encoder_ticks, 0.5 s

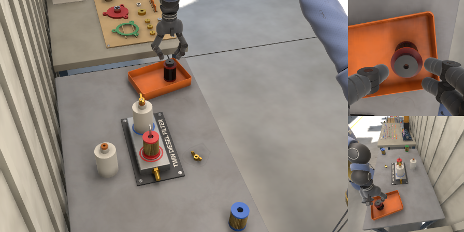R joints 6 121 -41 77 -64 37 -95, 372 -1042 106, 0 0 -100, -98 21 0, 47, tips 0 -36 177, 15 34 178, -15 34 178. Torso joints 535. Base. Camera 1035 263 1164, -33 -63 -70, -89 46 1
2119,3424,1576,2920,1325,2474,965,47,0,-36,177,15,34,178,-15,34,178,535,0,0,2048

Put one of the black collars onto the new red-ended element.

2126,3406,1565,2928,1341,2453,976,25,0,-23,177,15,22,178,-15,22,178,535,0,0,2048
